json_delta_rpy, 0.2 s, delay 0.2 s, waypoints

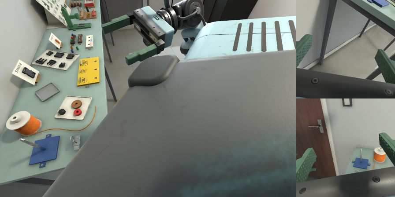R 331 -288 1146, 50 87 -7, 86 -48 15, 110. L 289 198 736, 92 -24 -29, -23 -97 9, 110. Base. Head -63 54. Camera 138 -65 1320, 27 -52 -81, -89 -45 0

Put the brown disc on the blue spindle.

{"right": {"position": {"x": 0.5, "y": 0.0, "z": -0.1}, "rotation": {"roll": -0.1, "pitch": 0.1, "yaw": 0.0}}, "left": {"position": {"x": 0.4, "y": 0.0, "z": -0.2}, "rotation": {"roll": 0.0, "pitch": -0.1, "yaw": 0.1}}, "base": {"forward": -33.8, "left": -82.0, "turn_left": 10.2}, "head": {"pan": 0.2, "tilt": 0.0}}
